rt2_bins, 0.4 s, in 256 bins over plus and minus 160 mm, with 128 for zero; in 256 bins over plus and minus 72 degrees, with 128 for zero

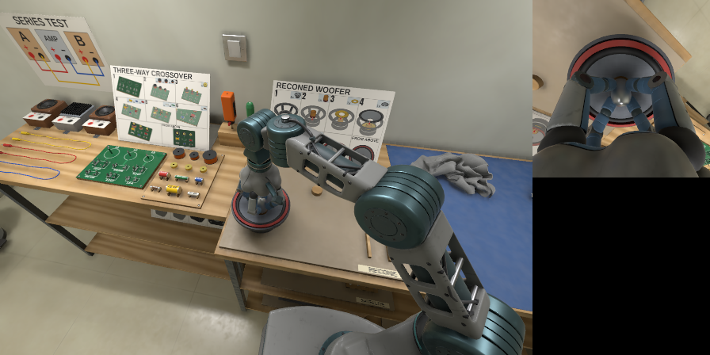R 404 264 100, 0 1 -100, 17 99 1, 28, tips 0 -24 156, 23 0 156, 0 23 156, -23 0 156. Base. Camera 17 177 655, 66 12 -75, 18 -98 0

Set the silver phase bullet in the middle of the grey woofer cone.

0 128 128 128 128 128 40 235 128 128 128 128 128 128 128 128 128 128 128 128 128 128 128
